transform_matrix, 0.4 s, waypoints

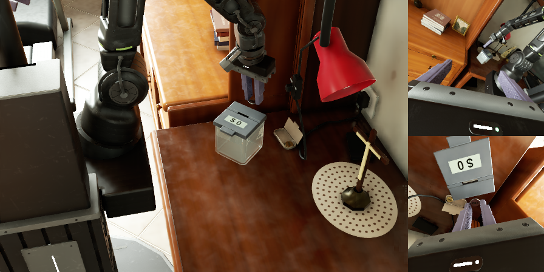R 141 -532 143, 12 -13 -98, 74 67 0, 22. L 422 38 344, -29 -88 -37, -92 16 36, 110. Camera -902 -195 1008, 72 -14 -68, -20 -98 -2
right matrix: -0.657 0.745 0.120 0.141 0.733 0.667 -0.129 -0.532 -0.176 0.003 -0.984 0.143; gripper: 0.022
left matrix: 0.262 -0.919 -0.294 0.422 -0.443 0.157 -0.883 0.038 0.858 0.361 -0.366 0.344; gripper: 0.110

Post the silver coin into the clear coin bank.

right matrix: -0.655 0.746 0.120 0.140 0.734 0.666 -0.130 -0.532 -0.177 0.003 -0.984 0.134; gripper: 0.021
left matrix: 0.261 -0.920 -0.294 0.422 -0.442 0.156 -0.883 0.038 0.858 0.360 -0.366 0.344
